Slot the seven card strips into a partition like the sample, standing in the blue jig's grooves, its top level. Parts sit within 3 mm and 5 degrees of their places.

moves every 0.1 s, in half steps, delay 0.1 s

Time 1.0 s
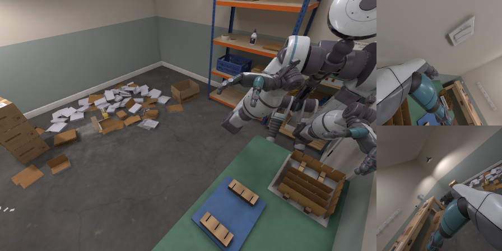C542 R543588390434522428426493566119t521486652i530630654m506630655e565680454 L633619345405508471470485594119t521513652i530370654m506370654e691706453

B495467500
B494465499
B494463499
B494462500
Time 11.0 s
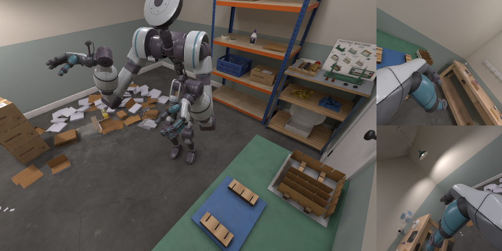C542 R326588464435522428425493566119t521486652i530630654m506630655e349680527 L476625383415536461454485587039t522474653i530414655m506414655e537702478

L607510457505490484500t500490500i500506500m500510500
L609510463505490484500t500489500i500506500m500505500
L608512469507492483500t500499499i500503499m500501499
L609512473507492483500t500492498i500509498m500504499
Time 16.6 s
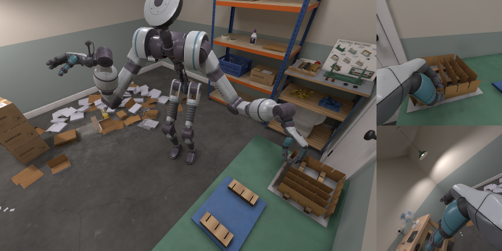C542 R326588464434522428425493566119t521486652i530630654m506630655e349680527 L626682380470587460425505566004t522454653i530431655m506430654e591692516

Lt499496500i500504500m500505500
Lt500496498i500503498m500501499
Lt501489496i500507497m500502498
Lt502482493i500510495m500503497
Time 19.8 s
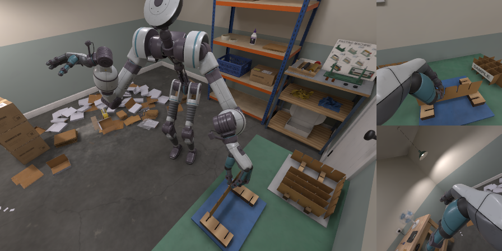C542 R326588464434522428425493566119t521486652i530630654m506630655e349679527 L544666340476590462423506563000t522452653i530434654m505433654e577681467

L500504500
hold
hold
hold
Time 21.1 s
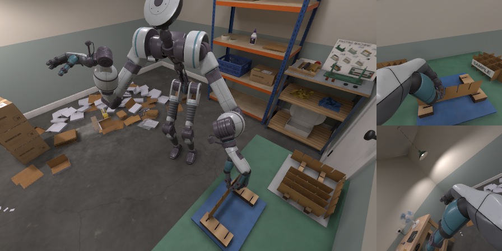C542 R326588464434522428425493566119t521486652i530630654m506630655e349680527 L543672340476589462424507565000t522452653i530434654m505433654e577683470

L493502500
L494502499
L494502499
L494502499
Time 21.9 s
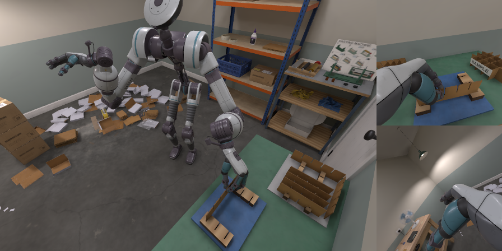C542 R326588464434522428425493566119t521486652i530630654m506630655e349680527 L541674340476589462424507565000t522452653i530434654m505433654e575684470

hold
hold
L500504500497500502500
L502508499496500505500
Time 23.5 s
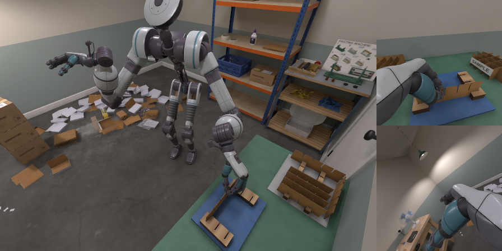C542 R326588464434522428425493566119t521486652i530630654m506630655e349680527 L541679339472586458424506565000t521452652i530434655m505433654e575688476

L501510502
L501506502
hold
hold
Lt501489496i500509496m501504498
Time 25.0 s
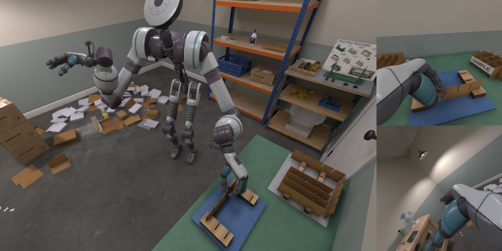C542 R326588464434522428425493566119t521486652i530630654m506630655e349680527 L542681340471586458424506565023t522464653i530420655m505421654e575688477

Lt500503500
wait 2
L500498500
L500488500e509494496
L500472500
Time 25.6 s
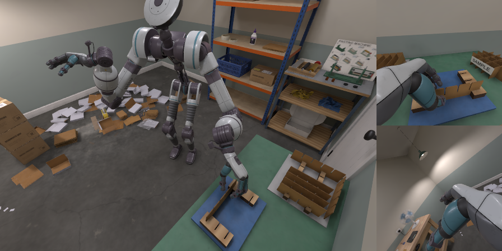C542 R326588464434522428425493566119t521486652i530630654m506630655e349680527 L542681340471586458424506565030t522467653i530417655m505417654e575688476

L503446500
L511428502
L543432501498502497500
L576452502498502494500
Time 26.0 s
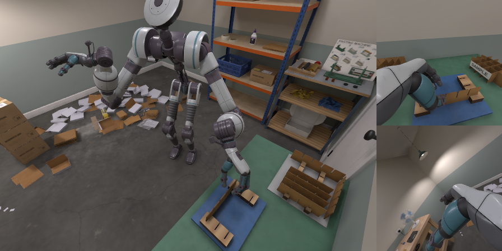C542 R326588464434522428425493566119t521486652i530630654m506630655e349680527 L543669340472586458424507565030t522467653i530417655m505417654e578683472

L600476504497500492500e559474524
L607492504496500491500
L607500504496500491500
L607502504497500490500
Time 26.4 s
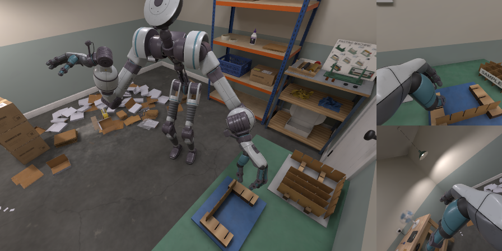C542 R327588464435522428425493566119t521486652i530630654m506630655e349680527 L564664341477587456425513565030t522467653i530417655m505417654e590679479

L607502504496500488500
L607500504495500489500e547482540
L607500504495500489500
L608500506495500489500
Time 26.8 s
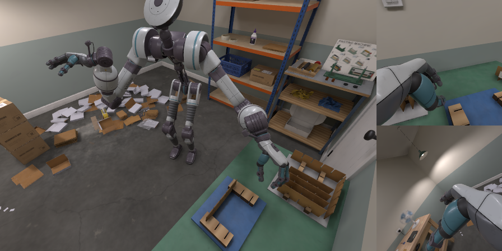C542 R326588464435522428425493566119t521486652i530630654m506630655e349680527 L587665342483587454427520565030t522467653i530417655m505417654e599675487

L607502504495500489500
L607500504495500489500
L607500504496498488500e531482529
L605502505496498488500e530482528
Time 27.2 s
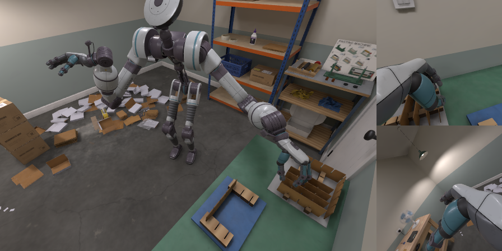C542 R326588464435522428425493566119t521486652i530630654m506630655e349680527 L610665343490587451429528564030t522467653i530417655m505417654e606672493

L605500505493500487500e526482526
L607502504495500489500
L607502504495500489500
L607502504495500489500
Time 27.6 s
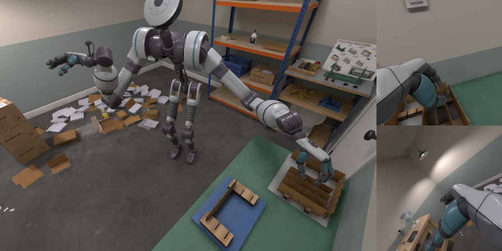C542 R326588464435522428425493566119t521486652i530630654m506630655e349680527 L633665344497586448431535563030t522467653i530417655m505417654e611668498

L607500504495500489500
L605502505496498491500
L595512505497498492500e520476508
L582522505497500492500
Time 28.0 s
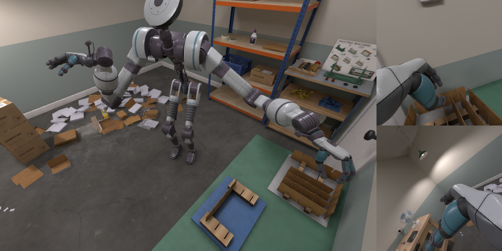C542 R326588464435522428425493566119t521486652i530630654m506630655e349680527 L655665345502584446434542562030t522467653i530417655m505417654e615663500

L554526503
L528524502
L509514499
L502506499
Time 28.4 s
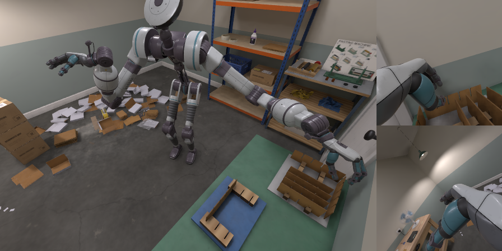C542 R326588464434522428425493566119t521486652i530630654m506630655e349680527 L665670345504584445435544562030t522467653i530417655m505417654e616661500

hold
hold
hold
L502510499499498498500
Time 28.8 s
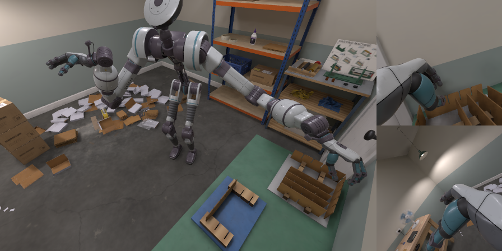C542 R326588464434522428425493566119t521486652i530630654m506630655e349680527 L665670345505583445435544562030t522467653i530417655m505417654e616662500

L502520496498498497500
L504532495498498497500
L504536492496498495500
L504538495
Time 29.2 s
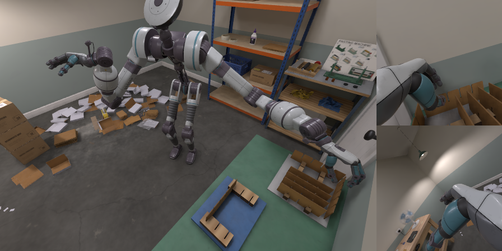C542 R326588464434522428425493566119t521486652i530630654m506630655e349680527 L666676344508582444436547560030t522467653i530417655m505417654e614665499

L502536499
L500528500
L498522501
L500512500
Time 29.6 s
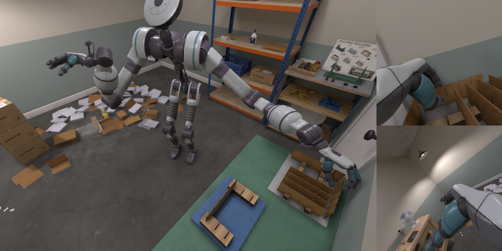C542 R326588464434522428425493566119t521486652i530630654m506630655e349679527 L666682344508582443436548560030t522467653i530417655m505417654e612668499

L500506500
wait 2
Lt500497500i500504500m500503500
Lt500495500i500505500m500504500
Li500505500m500504500
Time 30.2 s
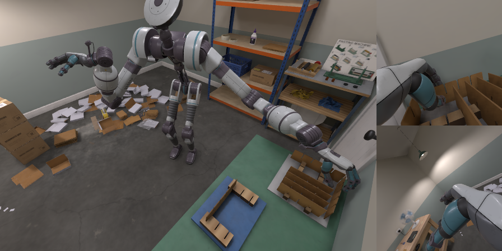C542 R326588464434522428425493566119t521486652i530630654m506630655e349680527 L666683344508582443436548560027t522466653i530419655m505418654e611668499

Lt499496500i500505500m500504500
Lt499497500i500505500m500504500
Lt500497500i500505500m500504500
Lt500497500i500506500m500504500
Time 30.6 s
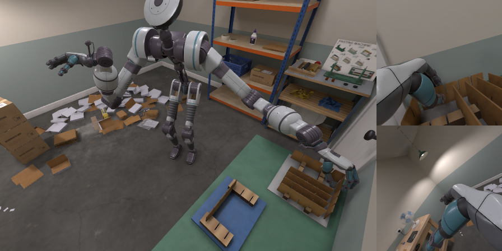C542 R326588464434522428425493566119t521486652i530630654m506630655e349680527 L666683344508582443436548560016t521461653i530425655m505423654e611668499

Lt500497500i500506500m500504500
Lt500497500i500506499m500505500
Lt500497500i500506499m500505500
Lt500496500i500504500m500505500
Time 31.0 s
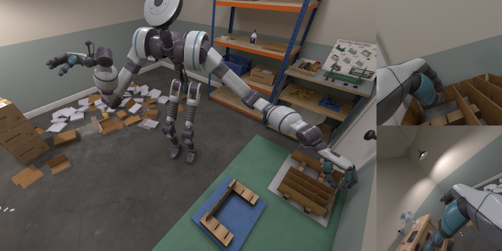C542 R326588464434522428425493566119t521486652i530630654m506630655e349680527 L666683344508582443436548560006t522457653i530432654m505429654e611668499

Lm500505500
Lt500501500i500499500m500502500
Lt500495498i500504498m500501499
Lt501488496i499508496m501502498
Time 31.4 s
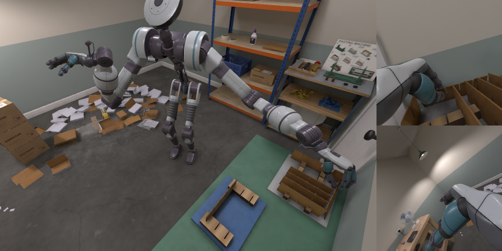C542 R326588464434522428425493566119t521486652i530630654m506630655e349680527 L666683344508582443436548560002t521456653i530434655m505433654e611668499

Lt502483495i499511496m501504498
L500494500t502485495
L500482500m500505498
L500458500t502485495i500511496
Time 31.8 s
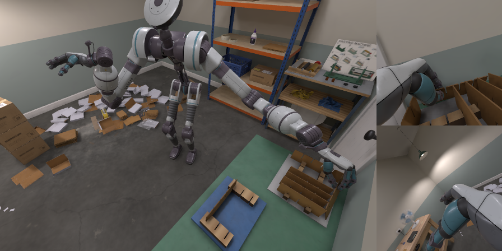C542 R326588464434522428425493566119t521486652i530630654m506630655e349680527 L666682344508582443436548560000t521453652i529436654m506433654e612667499

L500432500
L497408500
L493398500e526462496
L470410497501500502500e520470493
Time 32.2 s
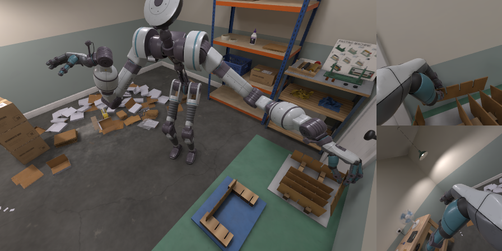C542 R326588464434522428425493566119t521486652i530630654m506630655e349680527 L666667344508582443436548560000t521453652i530436654m506434654e616662499

L436442494504500502500e505490489
L407472491508500504500e491506487
L394490490509498506500e485512483
L390496488509498506500e486510481
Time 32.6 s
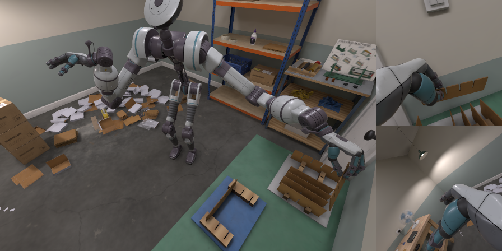C542 R326588464434522428425493566119t521486652i530630654m506630655e349680527 L652656343507584446434545561000t521453652i530436654m506434654e615661496

L391500490509500506500e486508478
L393498489509500506500e486504473
L393500489509500506500e486500471
L393500489510500507500e485498466
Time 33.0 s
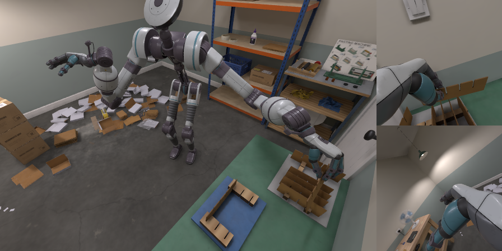C542 R326588464434522428425493566119t521486652i530630654m506630655e349680527 L629656341504587451432538563000t521453652i530436654m506434654e612663490

L393500489510500507500e485496462
L391498490510500507500e482496458
L391498490510500507500e479496454
L393498489510500507500e475496452
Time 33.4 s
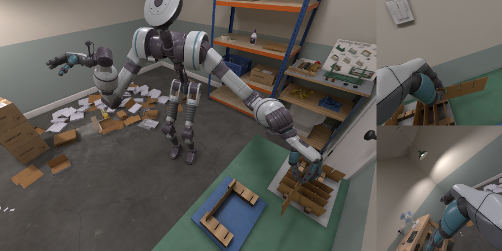C542 R326588464434522428425493566119t521486652i530630654m506630655e349680527 L606656338500590457430531565000t521453652i530436654m506434654e608663482

L393498489510500507500e468498449
L393500489510500507500e464500447
L391500490509500506500e458504446
L391500490509500506500e453506445
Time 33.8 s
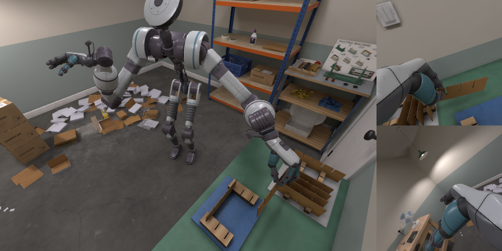C542 R326588464434522428425493566119t521486652i530630654m506630655e349680527 L583656336496593463428523566000t521453652i530436654m506434654e601663471

L391498490509500506500e447506444
L397502491507498507500e444508447
L404504490506498505500
L425508492505500504500
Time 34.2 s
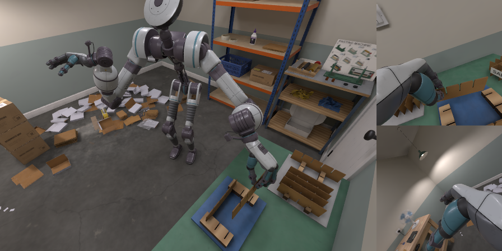C542 R326588464434522428425493566119t521486652i530630654m506630655e349680527 L561656334492595468427516566000t521453652i530436654m506434654e589665460

L455514496
L482516498
hold
L500502500
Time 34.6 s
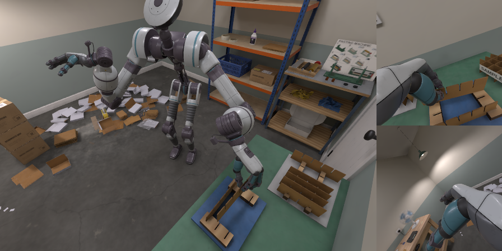C542 R326588464434522428425493566119t521486652i530630654m506630655e349680527 L552659333492595470427515567000t521453652i530436654m506434654e585666458

hold
hold
L500512500501498502500
L500524500502496503500
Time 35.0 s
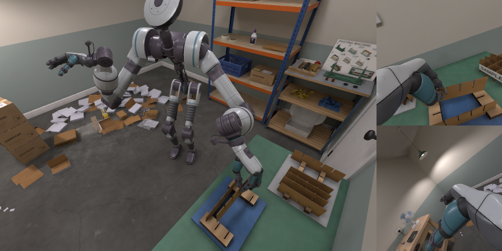C542 R326588464434522428425493566119t521486652i530630654m506630655e349680527 L552659333491595470426514566000t521453652i530436654m506434654e585667458

L502540499505494504500
L500548497506492505500
L499546498504492505500
L499534498502496503500
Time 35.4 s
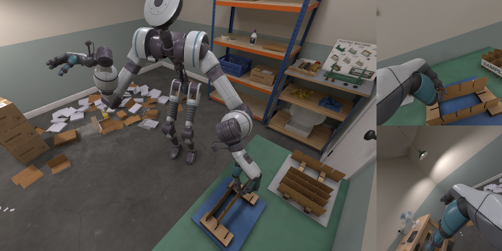C542 R326588464434522428425493566119t521486652i530630654m506630655e349680527 L552669333489596473423509563000t521453652i530436654m506434654e582670459

L502520499501498502500
L500514500
L498512501
L496508501e503498500
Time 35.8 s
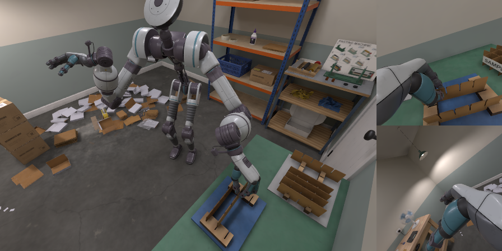C542 R326588464434522428425493566119t521486652i530630654m506630655e349680527 L552672333489596473422508562000t521453652i530436654m506434654e582671460

L494504499
L494502499
L494502499
L494502499
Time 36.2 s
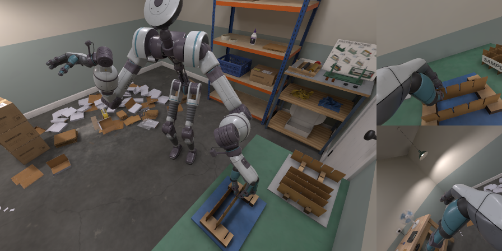C542 R326588464434522428425493566119t521486652i530630654m506630655e349680527 L551673333489596473422508562000t522453652i530436654m506434654e582671460

L494502499
L494504499
L496506498
L498510494
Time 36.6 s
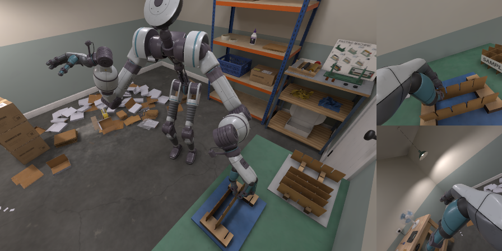C542 R326588464434522428425493566119t521486652i530630654m506630655e349680527 L550674333489596473422508562000t522453652i530436654m506434654e581672459

hold
hold
hold
L500504500498500501500
L500508500497500502500
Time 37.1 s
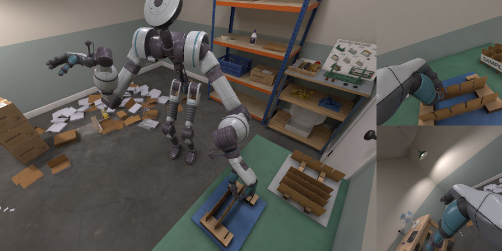C542 R326588464434522428425493566119t521486652i530630654m506630655e349680527 L549675332489596473422508562000t522453652i530436654m506434654e580672459

L502508499497500502500t503485495m500504498
L503506498497500502500
hold
L502504496
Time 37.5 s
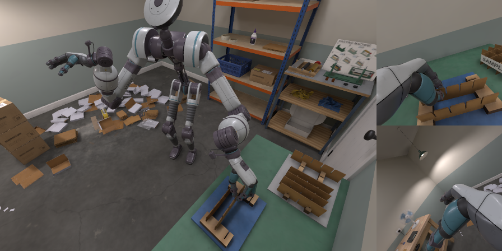C542 R326588464434522428425493566119t521486652i530630654m506630655e349680527 L550676332487595471422508562000t522454653i530436654m506434653e581673461

L502502496498500501500
L500504497
L497506500
L497508500498500501500
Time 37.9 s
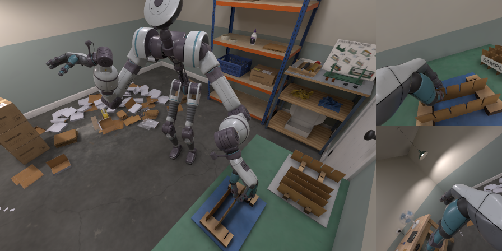C542 R326588464434522428425493566119t521486652i530630654m506630655e349680527 L550677331487595471422508562000t522453652i530436654m506434653e581673461

L497514502498500504500
L499520506498500504500
L501522504497500502500
L501520502
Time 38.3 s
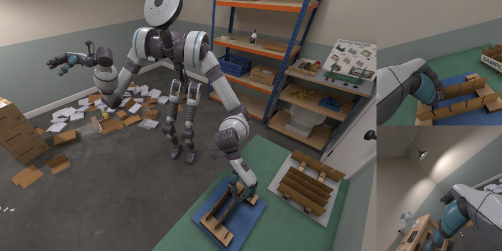C542 R327588465434522428425493566119t521486652i530630654m506630655e349680527 L550679332485594469422507562000t522453652i530436654m505434654e581676464

L501512502
L500508500
hold
hold
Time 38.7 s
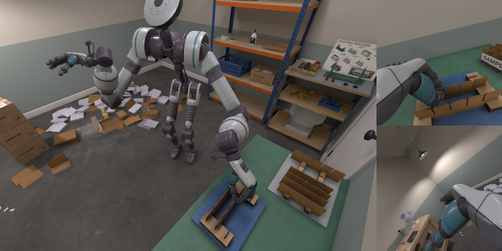C542 R326588465434522428425493566119t521486652i530630654m506630655e349680527 L550681332485594468422508562000t522454653i530436654m505433654e581676465

Lt502489497i499508497m500503499
Lt501496499i500503499m500501500
Lt500501500i500499500m500499500
hold
Lt500501500i500499500m500499500
Li500499500m500499500
Lt500503500i500497500m500497500
Lt500506500i500490500m500493500
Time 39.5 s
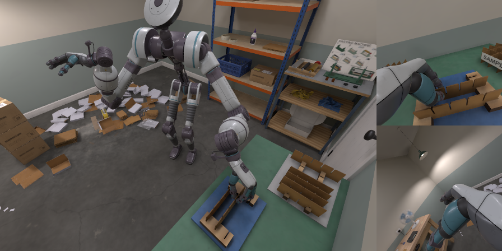C542 R326588464434522428425493566119t521486652i530630654m506630655e349680527 L550682332485594469422508562002t521456653i530434655m505432654e581676465

Lt500506500
Lt500503500
L500498500t500500501
L500486500t500498500m500499500
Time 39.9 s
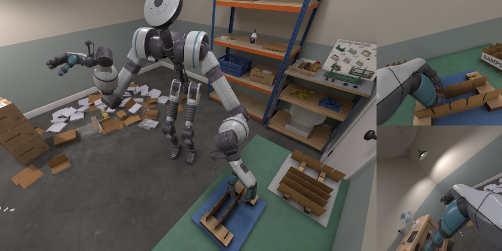C542 R326588464434522428425493566119t521486652i530630654m506630655e349680527 L550682332485594469422508562016t521461653i530424655m505425654e581676465

L500470500
L504442502t500499500e509476481
L511424505500498500500e514470478
L541426515498488501500
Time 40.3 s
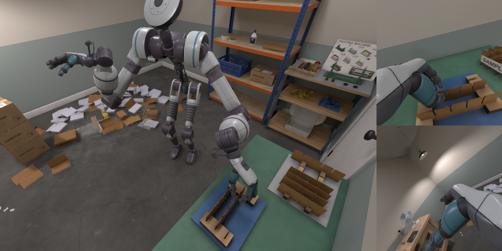C542 R326588464434522428425493566119t521486652i530630654m506630655e349680527 L551673333485594468422508562015t521460653i530424655m505424654e583672462

L568452530498478501500
L591476538497468502500
L599494542497464502500
L601504540497462502500e527506534
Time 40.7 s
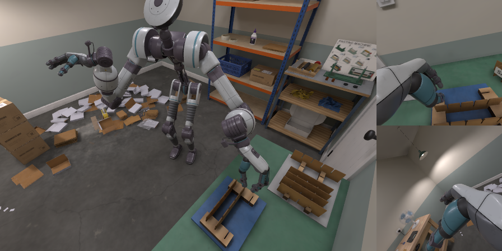C542 R326588464435522428425493566119t521486652i530630654m506630655e349680527 L566664339489593464412508547015t521460653i530424655m505424654e588672466

L597502538496462501500e525504531
L594502538496460501500e519504526
L591502538496460501500
L590504536497460500500
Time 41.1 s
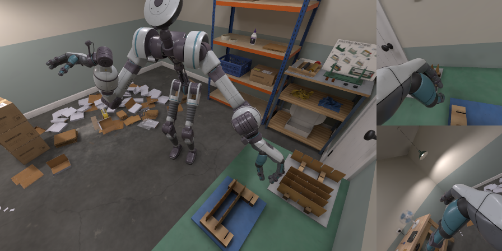C542 R326588464435522428425493566119t521486652i530630654m506630655e349680527 L586664347498591459402507521015t521460653i530424655m505424654e592673472

L589504534497460500500
L587504535497460500500
L587502535496460501500e510498510
L587502535496460501500
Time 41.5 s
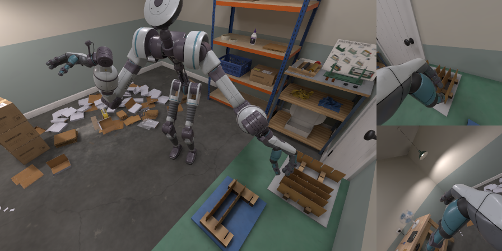C542 R326588464435522428425493566119t521486652i530630654m506630655e349680527 L605664354509590457400506493015t521460653i530424655m505424654e593674475

L589502534497460500500
L590504536497462500500
L592504535496460501500
L593504536496460501500e510490500
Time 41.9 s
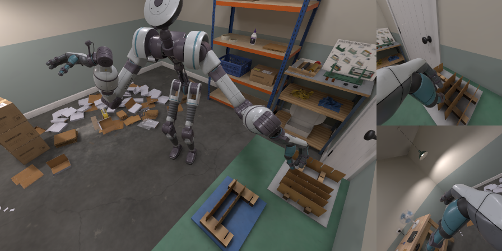C542 R326588464435522428425493566119t521486652i530630654m506630655e349680527 L624664362520588458406504466015t521460653i530424655m505424654e594674476

L596502537496460501500e514486499
L603502539497462500500
L603504539497464500500
L595510535497468500500
